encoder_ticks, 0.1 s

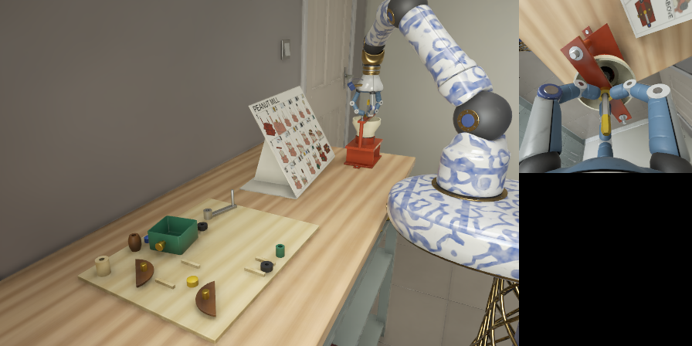R joints 29 42 -35 78 25 66 -6, 409 -417 172, 2 -2 -100, 50 -87 2, 17, tips 0 -17 131, 14 8 131, -15 8 131. Torso joints 582. Base. Camera 79 968 475, 46 -81 -35, -87 -49 -2
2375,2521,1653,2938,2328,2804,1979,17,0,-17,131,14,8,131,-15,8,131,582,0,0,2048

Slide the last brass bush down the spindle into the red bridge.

2380,2541,1662,2945,2336,2785,1975,2,0,2,118,-10,-6,109,10,-6,109,581,0,0,2048
